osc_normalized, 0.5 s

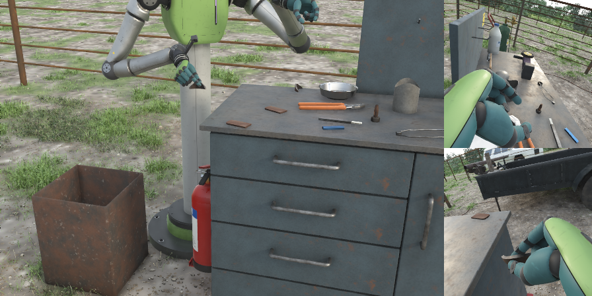R 435 -132 937, 66 44 -60, 66 -72 20, 0, tips 15 39 124, 16 55 126, 6 45 63, -10 43 56, -22 42 51. L 589 249 1181, 78 -25 -58, -43 -88 -20, 18, tips 15 -23 124, 15 -70 125, 7 -43 74, -10 -40 66, -21 -39 59. Camera 2200 -747 1409, -86 35 -37, 37 93 0

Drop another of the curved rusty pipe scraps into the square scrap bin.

[-0.268, -0.629, -0.265, -0.010, 0.007, -0.360, 1.00, 0.000, 0.000, 0.000, 0.000, 0.000, 0.000, 0.000, 0.000, 0.000, 0.000, 0.000, 0.000, 0.000, 0.000, 0.000, 0.000, 0.000, 0.000, 0.000, 0.000, 0.000, 0.62, 0.000, 0.000, 0.000, 0.000, 0.000, 0.000, 0.000, 0.000, 0.000, 0.000, 0.000, 0.000, 0.000, 0.000, 0.000]
